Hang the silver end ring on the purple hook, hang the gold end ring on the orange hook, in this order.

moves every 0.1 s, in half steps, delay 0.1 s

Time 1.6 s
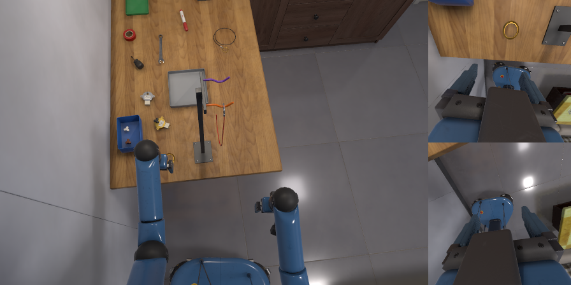C570 R552780286500600500600500499094e562746211 L445780324500600500600500499094e452734246

hold
B501498503
B505491510
B511482519
B516473528
B520466537
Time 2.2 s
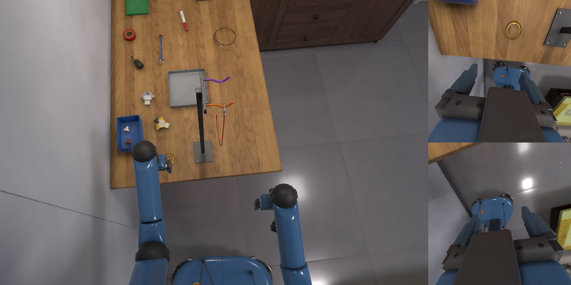C570 R552779290500600500600500503094e565746214 L443779324500600500600500503094e454734246

B525459544
L503500502 B529454550
B532450556
R499500502 B534447560
B535445562
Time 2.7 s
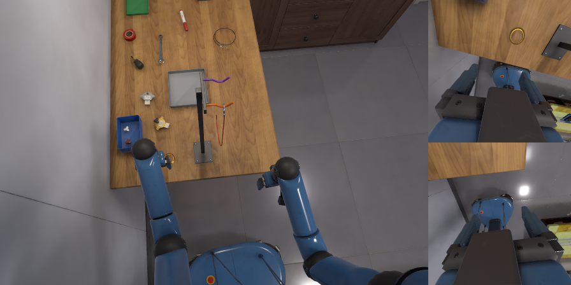C570 R555780313500600500598500522094e581746239 L442779325500600500598500522094e466734250

B535445562
B535445561
B534447558
B531451554
B528456549
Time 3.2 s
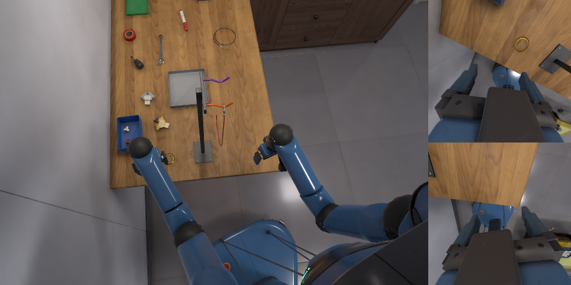C570 R552780341500600500590500544094e594746274 L440779327500600500590500544094e480734259

B523462543
B519469535
B514477526
B509485516
B503493507
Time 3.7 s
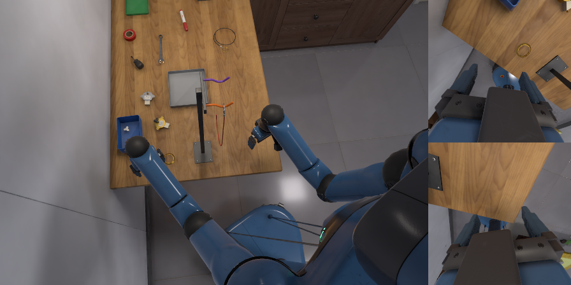C570 R547780356500600500583500556094e598746299 L437780327500600500583500555094e487734266

B500497503
B498496505
B497491509
B497487513
B497482518
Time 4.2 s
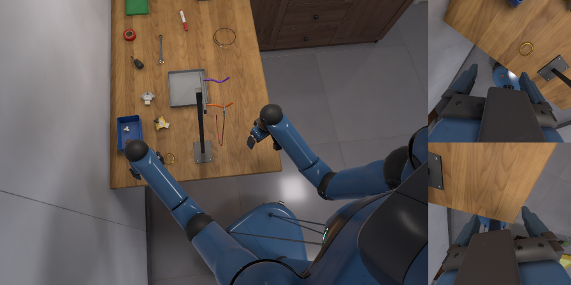C570 R546779356500600500582500557094e599746302 L437780324500600500582500557094e489734265

B495479522
B494475525
B494472529
B493468533
B492466536
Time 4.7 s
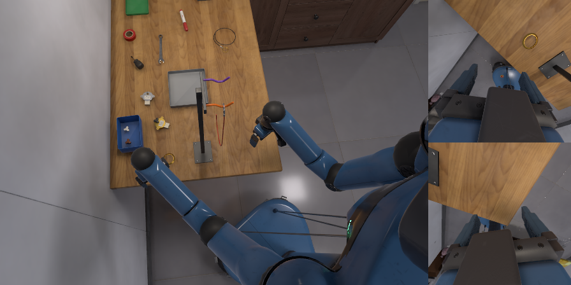C570 R548780359500600500576500564094e606746309 L443780318500600500577500564094e500734263

B492462539
B492459543
B491456546
B490454548
B490451550
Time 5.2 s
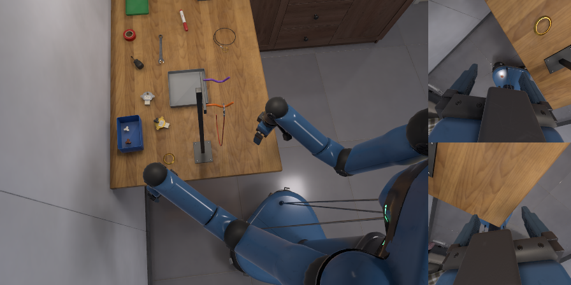C570 R551780363500600500564500577094e615746322 L454780304500600500564500577094e518734260

B490449552
B490448554
B490446556
B489445557
B489443558
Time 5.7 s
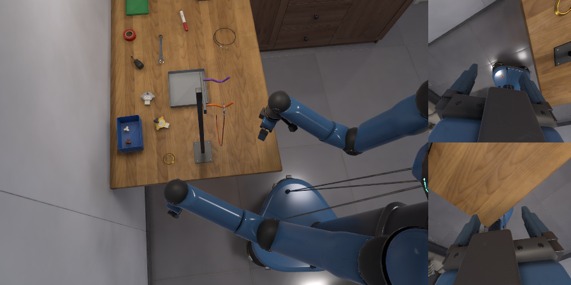C570 R554780369500600500547500588094e625746342 L471780291500600500547500588094e542734261

B489443559
B489442560
B489443560
B489442560
B489443559
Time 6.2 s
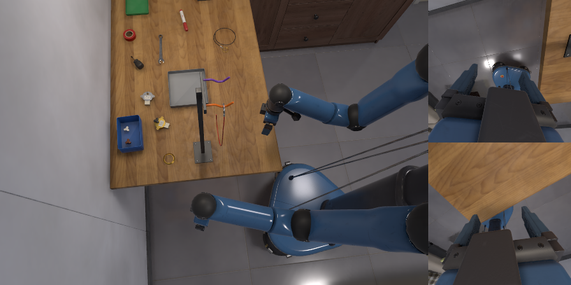C570 R555780375500600500525500597094e630746365 L493779281500600500525500597094e568734268

B489443558
B489444558
B489446557
B490448554
B490449553
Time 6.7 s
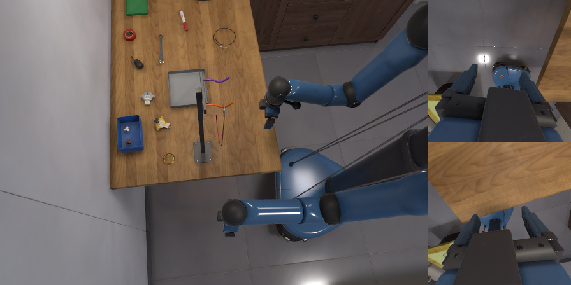C570 R555780382500600500503500600094e630746389 L515779276500600500503500600094e591734280

B490451551
B490453549
B491455546
B491458543
B492461540
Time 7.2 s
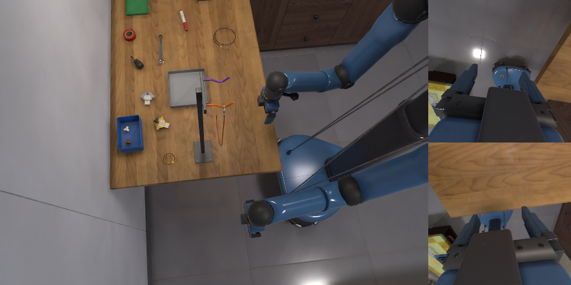C570 R553780388500600500484500599094e626746409 L534780276500600500484500599094e609734295

B492464537
B493468534
B494471531
B495475527
B495479522
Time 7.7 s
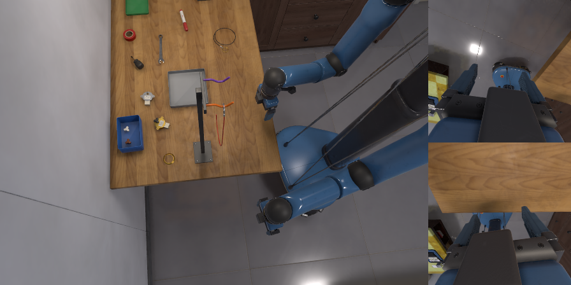C570 R551780391500600500471500596094e620746423 L547780278500600500471500596094e619734308

B495482518
B496485515
B498490511
B499494506
hold
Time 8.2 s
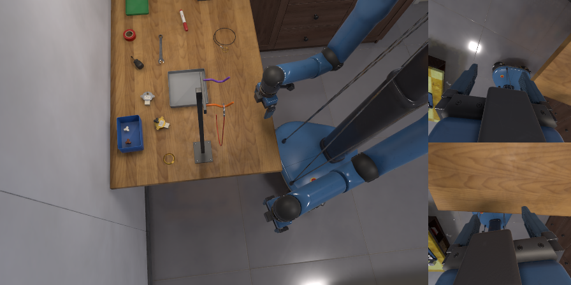C570 R550780393500600500465500594094e617746429 L553779280500600500465500594094e624734314

hold
hold
hold
hold
hold
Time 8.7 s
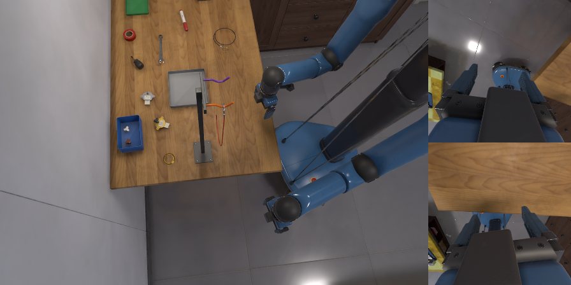C570 R550780393500600500465500594094e616746430 L553780279500600500465500594094e624734314

hold
hold
hold
L498492503499500502500
L496482511499502506497
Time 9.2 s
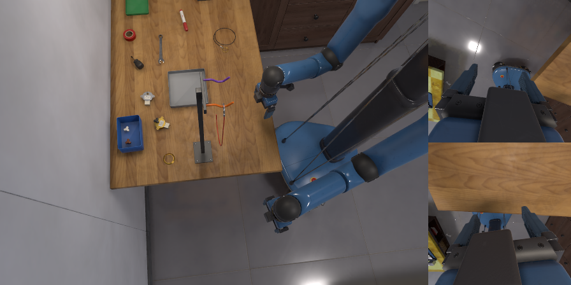C570 R550780393500600500465500594094e617746430 L553780280500600500465500594094e624734315

L491466525498502512500
L485452535497502519492
L480438544494504524500
L477426549493506528496
L475420553492506530500
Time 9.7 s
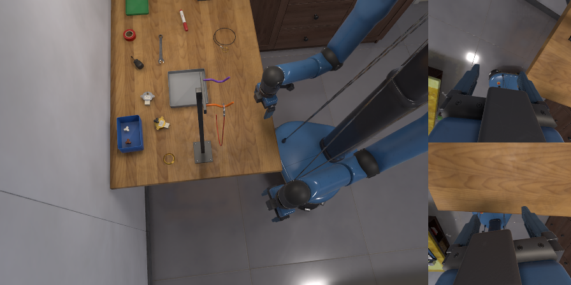C570 R550780393500600500465500594094e617746430 L550769287486599497468499595086e627737319

L473418556494506531496
L473418556494504531500
L474418554492504530496
L474418554492506530500
L473416556494506531496
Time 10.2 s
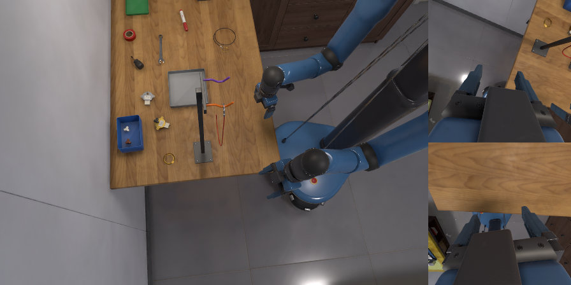C570 R550780393500600500465500594094e616746430 L543746302457590491473497596074e631739325

L475414557494506531500
L476414555494506531496
L476414555494506531500
L476414555491504532496
L475414557491504532500
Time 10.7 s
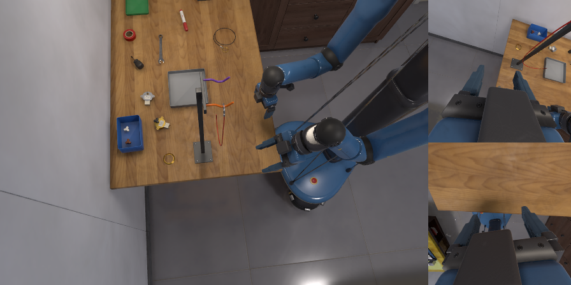C570 R550780393500600500465500594094e616746430 L535720319430571489480496598062e629739331

L475414557494506531496
L478414556494506531500
L478414556491506532495
L478414556492506530500
L479414555494506531500
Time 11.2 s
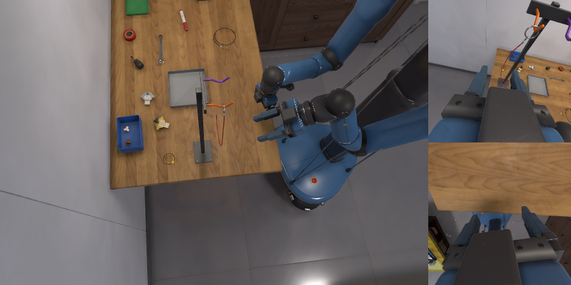C570 R550780393500600500465500594094e617746430 L528696335412546488486498599053e624737338

L483426548494504527500
L488442539496504520497
L492460527497502514500
L494476515497502510500
L497488505
